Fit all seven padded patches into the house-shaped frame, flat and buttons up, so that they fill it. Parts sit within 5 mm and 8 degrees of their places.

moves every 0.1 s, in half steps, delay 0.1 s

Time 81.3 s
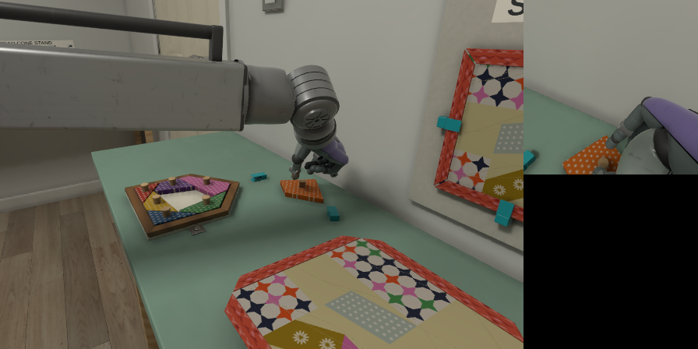C524 R520564400469587538581503559010t515527622i515568623m507536587r491532578l482532570e491518353

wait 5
R498496499
hold
hold
hold
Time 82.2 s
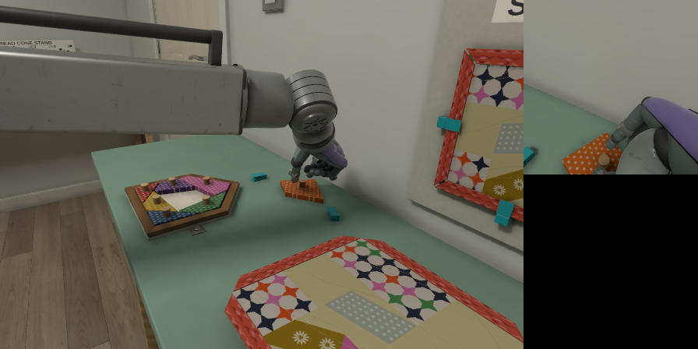C524 R520565400469588537581504559010t515527622i515568623m507536587r491532578l482532570e491519354

R498506499t500504500i501495500
R498514499t500505500i501494499
R499518502t500505500i501494499
R499514502t500505500i500498500
R498510499t500505500i500498500
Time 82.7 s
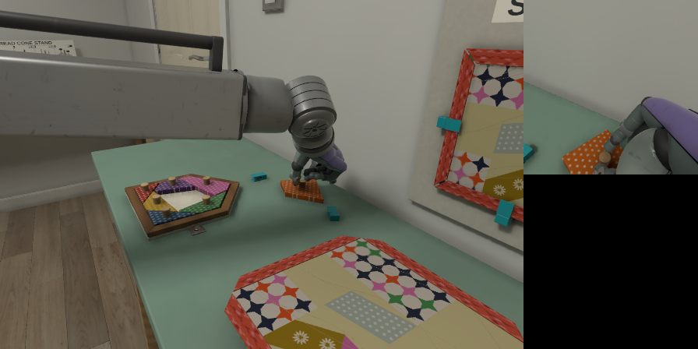C524 R520567400469588537581504559003t515532622i516562622m507536587r491532578l482532570e491521354

Rt500504500i500496500
R500502497t500503498i500502500m500500499
Rt500506497i500498499m500498496r501499496l501500497
R498500499l502499496
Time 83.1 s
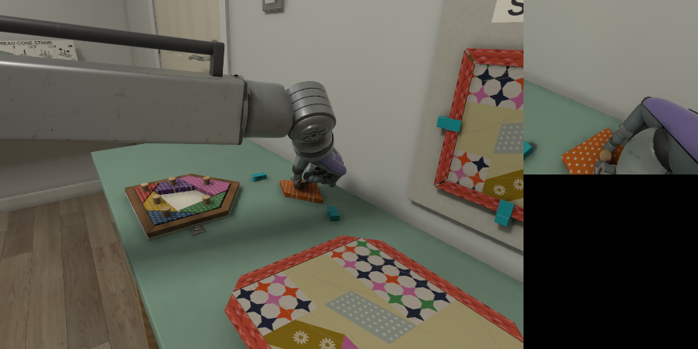C524 R520568400469588537581504559000t516534622i516562622m507536587r491532578l482532570e491522354

Rt500507499i501493499m500498496r500499496
Rm500498496r500499496l501499496
Rt499505499i501492499m500498496r500499496l501499496
Rm500499496r500499496l501500496
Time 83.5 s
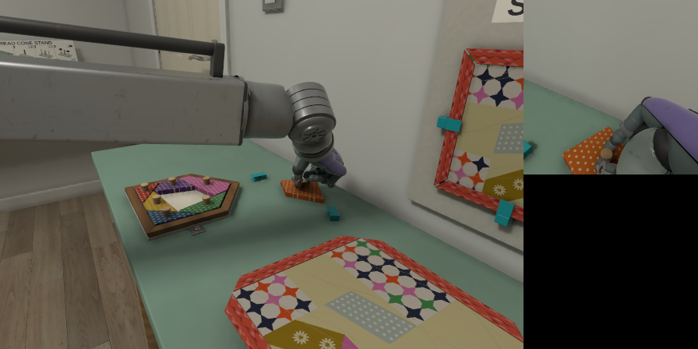C524 R520569400469588537581504559000t516537622i516563622m507534582r492530574l483531565e491522354

Ri501494499m500499496r500499496l501500497
R498496499t499506498m500499496r500499496
R498490499
R498484499t499505498m500500497r500500496l500501499
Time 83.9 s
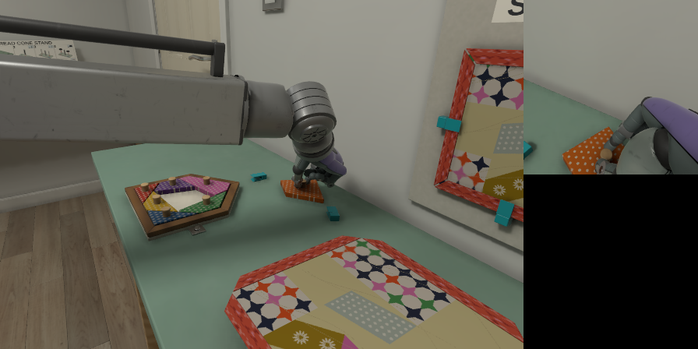C524 R520568400469588537581504559000t515537622i516562622m507532576r492529569l483530560e491522354

R497480498t500503499i501497499m500501499r500500498l500501501
R497484498i500497499m500501501r500501499l500500503
Rm500501503r500501501
hold
